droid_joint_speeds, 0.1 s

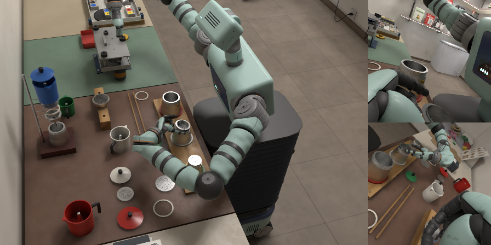R joints 104 98 -66 92 -74 108 87, 470 -332 257, 0 0 -100, 9 100 0, 0, tips 14 33 90, 16 42 91, 5 36 58. L joints 71 60 -60 109 -55 89 140, 328 86 106, -93 -8 -36, -6 100 -5, 53, tips 13 5 104, 12 -84 105, 5 -36 62. Torso joints 148. Base. Camera 655 1101 1177, -23 -67 -70, -96 28 4

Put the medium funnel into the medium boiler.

[0.00, 0.00, 0.00, 0.01, 0.00, 0.00, 0.01, 1.00, 0.000, 0.000, 0.000, 0.000, 0.000, 0.000, 0.000, 0.000, 0.000, 0.23, 0.01, 0.08, 0.08, -0.26, 0.11, -0.35, 0.34, 0.000, 0.000, 0.000, 0.000, 0.000, 0.000, 0.000, 0.000, 0.000, 0.000, 0.000, 0.000, 0.00]
